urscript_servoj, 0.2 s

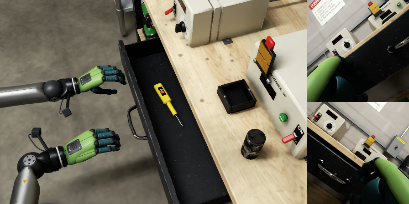R joints 35 7 -91 93 -48 -67 91, 459 170 845, 65 25 -72, 67 26 70, 34, tips 15 23 124, 21 71 125, 5 71 125, -13 72 122, -28 74 110. L joints -20 13 15 93 9 10 9, 474 427 778, 75 17 -64, -62 -15 -77, 42, tips 15 -18 124, 21 -75 125, 4 -76 125, -12 -76 122, -28 -78 110. Camera 604 -295 1727, -1 56 -83, 100 -5 -4
servoj([0.6074, 0.1194, -1.5960, 1.6168, -0.8309, -1.1761, 1.5892]) # right
rq_move(166) # right
set_thumb([0.015, 0.023, 0.124]) # right
set_index([0.021, 0.071, 0.125]) # right
set_middle([0.005, 0.071, 0.125]) # right
set_ring([-0.013, 0.072, 0.122]) # right
set_little([-0.028, 0.074, 0.110]) # right
servoj([-0.3409, 0.2190, 0.2696, 1.6232, 0.1491, 0.1766, 0.1527]) # left
rq_move(144) # left
set_thumb([0.015, -0.018, 0.124]) # left
set_index([0.021, -0.075, 0.125]) # left
set_middle([0.004, -0.076, 0.125]) # left
set_ring([-0.012, -0.076, 0.122]) # left
set_little([-0.028, -0.078, 0.110]) # left

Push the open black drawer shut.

servoj([0.6084, 0.1189, -1.5947, 1.6132, -0.8296, -1.1735, 1.5904]) # right
set_index([0.021, 0.072, 0.125]) # right
set_middle([0.004, 0.071, 0.125]) # right
servoj([-0.2615, 0.2420, 0.2546, 1.5595, 0.1496, 0.1542, 0.1553]) # left
set_little([-0.028, -0.077, 0.109]) # left
